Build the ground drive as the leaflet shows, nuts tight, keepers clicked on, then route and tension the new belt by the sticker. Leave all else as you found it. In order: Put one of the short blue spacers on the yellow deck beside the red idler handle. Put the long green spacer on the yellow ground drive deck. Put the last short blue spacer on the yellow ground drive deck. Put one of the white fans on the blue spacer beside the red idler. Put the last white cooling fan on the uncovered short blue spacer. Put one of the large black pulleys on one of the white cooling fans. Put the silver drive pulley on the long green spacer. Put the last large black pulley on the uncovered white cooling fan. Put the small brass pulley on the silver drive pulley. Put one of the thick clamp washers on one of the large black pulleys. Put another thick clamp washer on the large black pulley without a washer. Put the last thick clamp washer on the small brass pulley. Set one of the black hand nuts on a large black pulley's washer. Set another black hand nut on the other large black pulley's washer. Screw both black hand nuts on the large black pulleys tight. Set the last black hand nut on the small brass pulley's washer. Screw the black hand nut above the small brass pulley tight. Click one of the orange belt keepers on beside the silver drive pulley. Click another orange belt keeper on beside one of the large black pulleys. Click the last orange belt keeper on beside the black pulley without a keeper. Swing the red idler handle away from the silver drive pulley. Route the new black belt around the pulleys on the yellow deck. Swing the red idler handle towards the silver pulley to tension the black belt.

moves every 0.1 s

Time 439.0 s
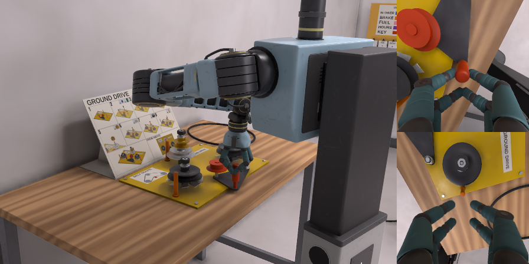C518 R552613645500600500440500580025t519479631i519521631m481521631r481479631e624546621 L530632560499600500596501471016t518515629i519483630m481495626r481504626e467560523

L521498494500489499500
L521498495500490499500
L520499496501491499500
L520498496501491499500
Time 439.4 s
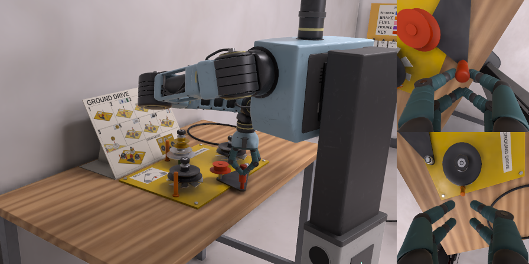C518 R552613645500600500440500580025t519479631i519521631m481521631r481479631e624546621 L537632558499600500598501483016t518515629i519483630m481495626r481504626e470562526

L517498497501491499500
R500499499 L513499498500492499500
L506499499
Lt500468481i501547460m500533472r500467471
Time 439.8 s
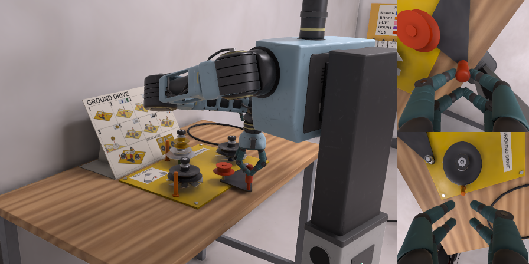C518 R552613645500600500440500580025t519479631i519521631m481521631r481479631e624546621 L541632558499600500600501492016t519516629i519484630m481495626r481504626e472564528

hold
Lt500469481i501547461m500532473r500467472
hold
Lt500469482i501547462r500468473
